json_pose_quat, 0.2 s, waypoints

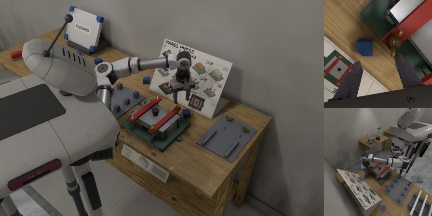R 721 89 108, -2 0 -100, -97 26 2, 54. Base. Camera -38 -783 1029, 45 62 -65, 80 -60 -1
{"arm": {"position": [0.721, 0.089, 0.108], "rotation": [0.006, 0.610, -0.792, -0.007], "gripper": 0.054}, "base": [0.000, 0.000, 0.000]}

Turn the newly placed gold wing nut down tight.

{"arm": {"position": [0.734, 0.068, 0.108], "rotation": [0.001, 0.618, -0.786, -0.005]}}
